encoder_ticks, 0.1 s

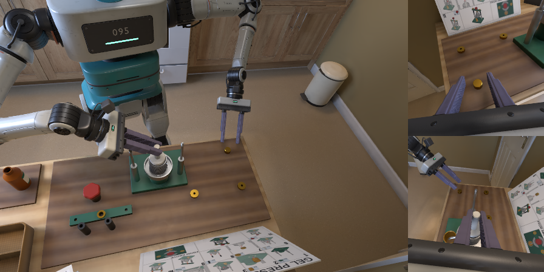R joints 52 44 -51 120 -100 58 -10, 452 -6 221, 25 77 -59, 95 -31 0, 17. L joints -56 83 18 126 -154 14 42, 431 304 68, 70 -37 -61, -47 -88 0, 51. Torso joints 382. Base. Camera 840 -124 860, -48 35 -81, 44 89 12
2636,2549,1472,3410,906,2710,1934,17,1412,2992,2254,3482,294,2205,2524,51,382,0,0,2048

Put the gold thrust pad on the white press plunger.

2621,2551,1466,3407,896,2697,1924,13,1426,2995,2239,3478,288,2203,2532,51,382,0,0,2048
